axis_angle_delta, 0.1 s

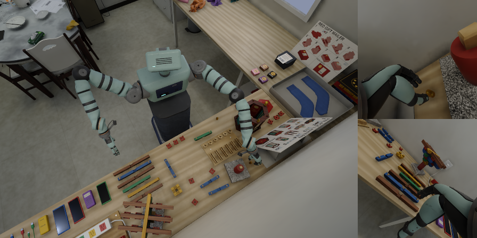R 315 -460 954, 0 0 -100, 100 0 0, 81, tips 13 -10 103, 18 89 104, 3 90 105. L 728 333 838, 0 0 -100, -89 -46 0, 28, tips 13 -19 105, 18 -60 105, 4 -59 105. Base. Camera 816 -178 2052, -42 14 -90, 39 92 -4

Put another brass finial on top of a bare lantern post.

right position: 0.0 0.0 0.0
left position: -0.1 0.1 -2.1; rotation: 0.88 0.39 -0.26 0.1; gripper: 2.8; thumb: 0.0 0.0 0.0; index: 0.0 0.0 0.0; middle: 0.0 0.0 0.0
base: 0.0 0.0 0.0
